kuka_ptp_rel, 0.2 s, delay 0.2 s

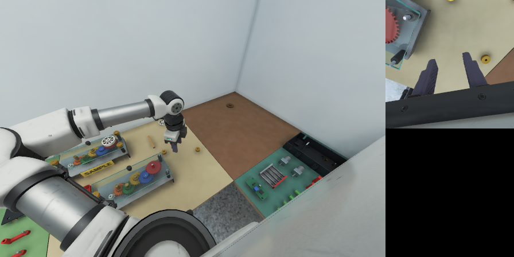R joints -46 108 86 127 73 82 50, 593 -126 132, 0 0 -100, 76 -65 0, 42. Torso joints 558. Base. Camera 243 -35 592, 64 -31 -71, -43 -90 0

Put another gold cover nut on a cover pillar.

PTP_REL {A1 7.17, A2 -0.74, A3 3.93, A4 -3.90, A5 2.29, A6 -1.97, A7 -9.57}
